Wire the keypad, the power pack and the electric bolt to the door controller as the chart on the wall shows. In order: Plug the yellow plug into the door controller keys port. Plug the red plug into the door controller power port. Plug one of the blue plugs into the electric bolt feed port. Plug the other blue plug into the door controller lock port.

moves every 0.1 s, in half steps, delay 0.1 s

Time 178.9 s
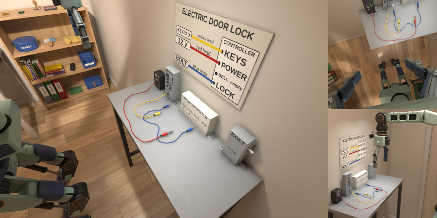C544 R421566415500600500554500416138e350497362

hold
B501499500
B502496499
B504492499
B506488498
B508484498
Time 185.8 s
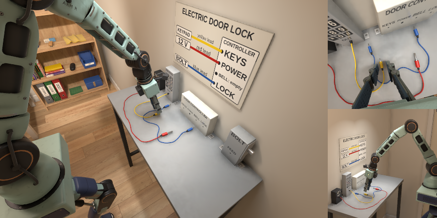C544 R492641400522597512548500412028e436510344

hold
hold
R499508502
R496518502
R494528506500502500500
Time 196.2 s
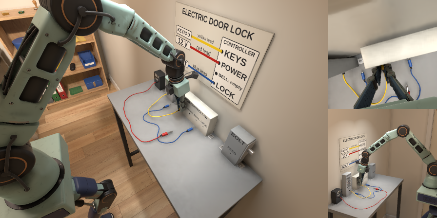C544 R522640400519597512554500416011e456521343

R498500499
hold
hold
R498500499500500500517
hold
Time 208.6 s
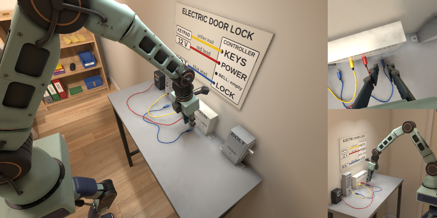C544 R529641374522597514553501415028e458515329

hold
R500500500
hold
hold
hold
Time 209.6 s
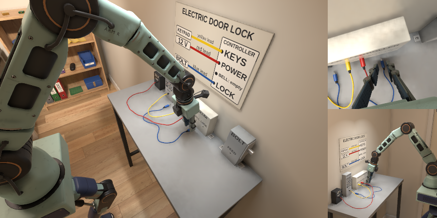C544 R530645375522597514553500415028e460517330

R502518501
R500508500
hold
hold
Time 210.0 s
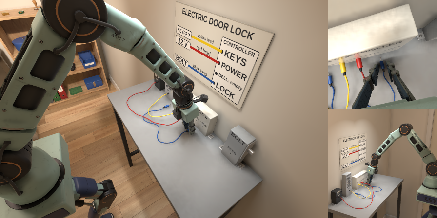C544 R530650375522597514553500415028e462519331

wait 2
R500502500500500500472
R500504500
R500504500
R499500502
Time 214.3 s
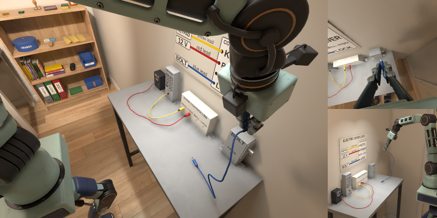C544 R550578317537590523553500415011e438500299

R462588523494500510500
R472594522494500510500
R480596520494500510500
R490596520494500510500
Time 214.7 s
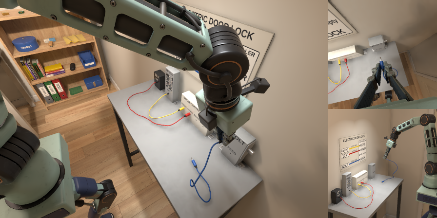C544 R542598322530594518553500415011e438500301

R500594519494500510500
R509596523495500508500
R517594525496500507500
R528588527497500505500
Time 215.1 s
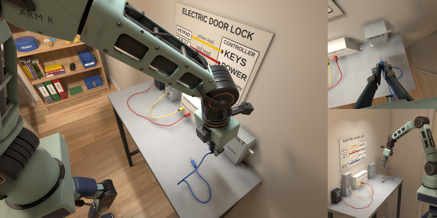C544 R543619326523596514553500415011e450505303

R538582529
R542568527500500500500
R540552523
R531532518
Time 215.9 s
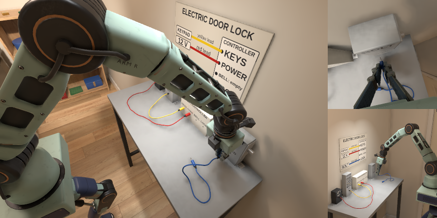C544 R555640335521597513553500415011e470520309

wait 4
R503500499
R505500496
R508500495
R509500496
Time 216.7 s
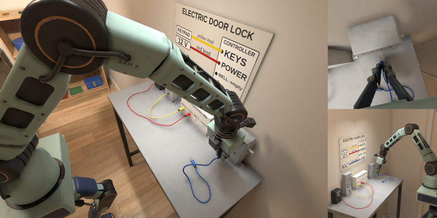C544 R556640334521597513553500416011e471520309

R509500496
R509500496
R508500498
R508500503
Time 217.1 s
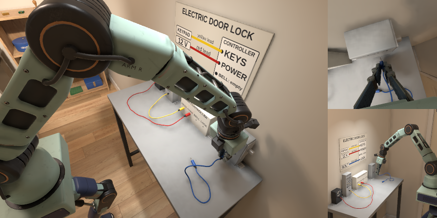C544 R557640334521597513553500416011e472522308

R508500505
R510500506
R510500506
R512498508
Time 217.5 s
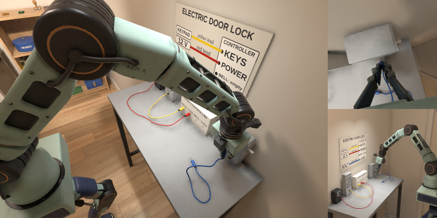C544 R559640334520597513554500416011e473523309

R512498508
R514498509
R514498509
R515498510
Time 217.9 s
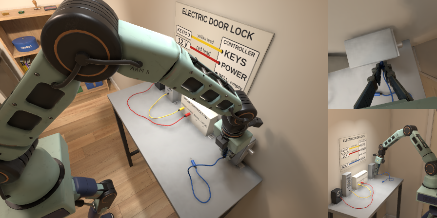C544 R560640335520597513554500416011e474524310

R519498512
R522498514
R522498514
hold
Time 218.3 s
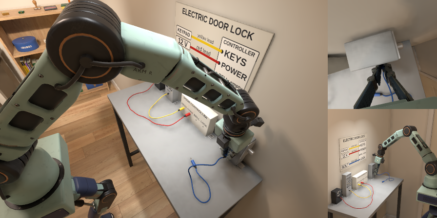C544 R561640336519597513554500416011e475525310

hold
hold
R508498505
R503498502
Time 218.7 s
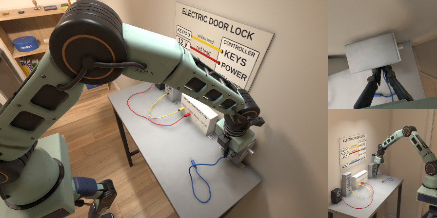C544 R562640336519597512554501416011e476526311

R500498500
R497498498
hold
hold
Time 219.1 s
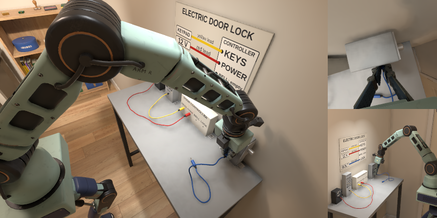C544 R562640336521597513554500416011e475524310

hold
R500500500
hold
hold
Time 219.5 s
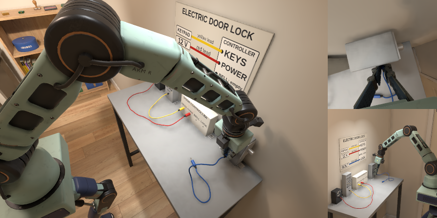C544 R562640336521597513554500416011e475524310

hold
R498500499500500500517
hold
hold
hold
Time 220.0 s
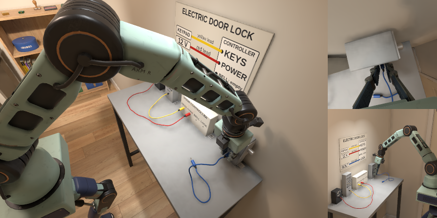C544 R561640336521597513554500416026e475524310

hold
hold
R497492498
R490484494500496500500
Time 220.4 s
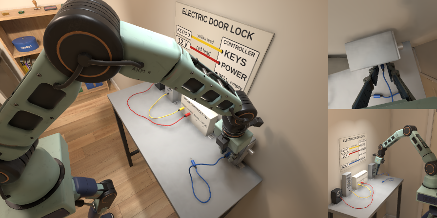C544 R561640336521597513554500416028e475524310

R478476490497482501500
R467472489496466502500
R454476487495452504500
R446482487495440504500
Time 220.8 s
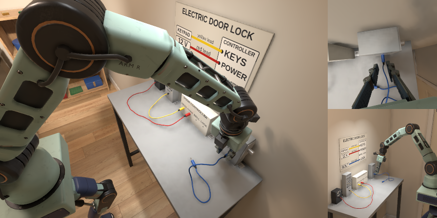C544 R556635334518597515568499427028e471520307

R442492487497434505500
R444498488500434504500
R447504490501436503500
R447510490502434504500
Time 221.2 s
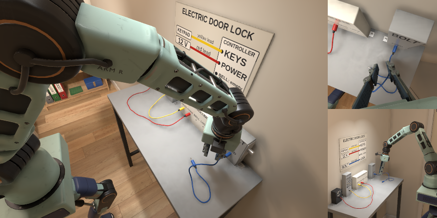C544 R543633331507598519594500467028e467517299

R450518492503434502500
R457522494506436502500
R468526498506446502500
R481528500506456502500
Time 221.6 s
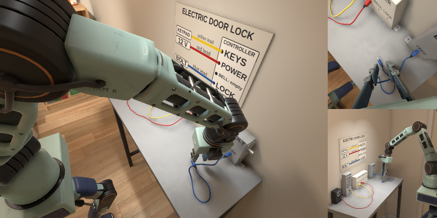C544 R533637330496597523599501515028e467518291

R492524502504470500500
R499516502503484499500
hold
R502502501
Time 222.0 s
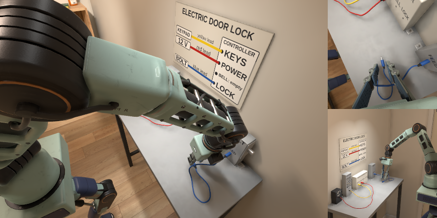C544 R531642330491597524594500534028e471522288

R500500500500500500500
hold
R500500500
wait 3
R500492500
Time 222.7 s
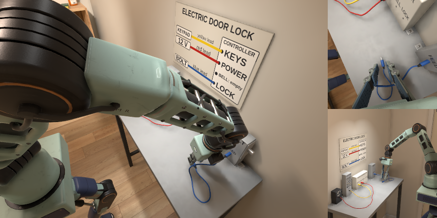C544 R531642330491597524594500534028e471522288

R500486500
R500496500
R499512502500502500500
hold
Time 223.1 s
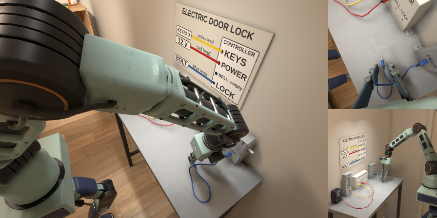C544 R531641330491597524594500534028e470521288

R500504500
hold
hold
hold
R500490500
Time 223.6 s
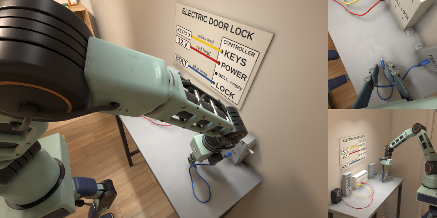C544 R531642330491597524594500533028e471522288

R500484500
R500496500
R500512500
R500514500
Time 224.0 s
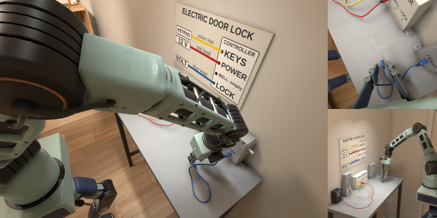C544 R531641330492597524594500533028e470521288

hold
hold
hold
hold
R500490500
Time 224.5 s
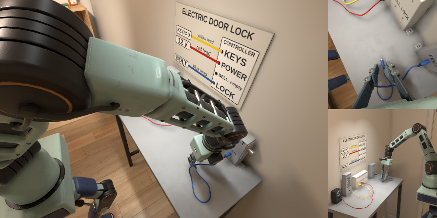C544 R531642330491597524594500533028e471522288

R500484500
R500496500
R500512500
R499512502
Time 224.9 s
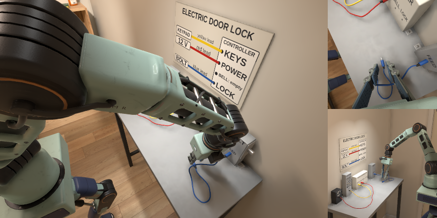C544 R531641330492597524594500533028e470521288

hold
R500500500
hold
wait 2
R500490500
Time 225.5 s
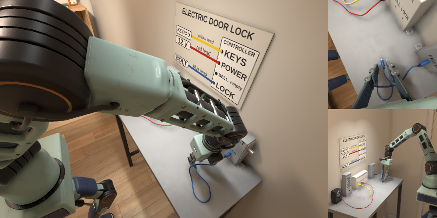C544 R531642331492597524594500533028e471522288

R500484500
R500496500
R500512500502500501500
R500514500
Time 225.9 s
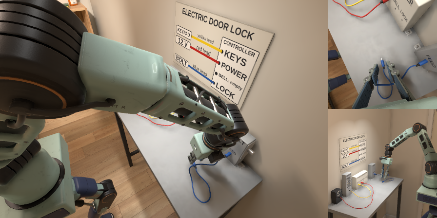C544 R531640331492597524594500533028e470521288

hold
hold
hold
hold
R499508502498500499500
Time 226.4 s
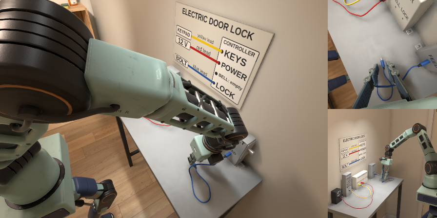C544 R531642331491596525594500533028e471522287

R501518503495500497500
R500530504492498497500
R500534504492498497500
R501530503
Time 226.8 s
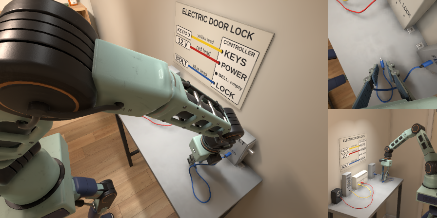C544 R531646331492597522594500534028e473523289

R500520500
R500510500
hold
hold
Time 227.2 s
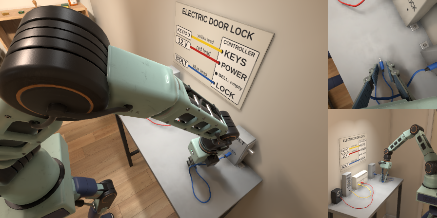C544 R531650331493598520594500534028e474525291

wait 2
R500504500500500500490
R500504500500500500490
R500504500500500500490
R500502500500500500479
R499496502
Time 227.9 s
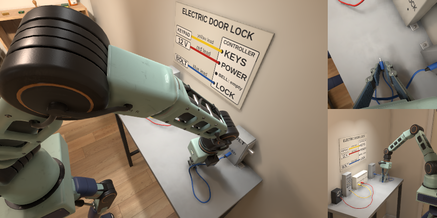C544 R531650331493598520594500534018e474524291

R498486503500502500500
R497474512500514500500
R497466524497530501500
R498468541494546501500
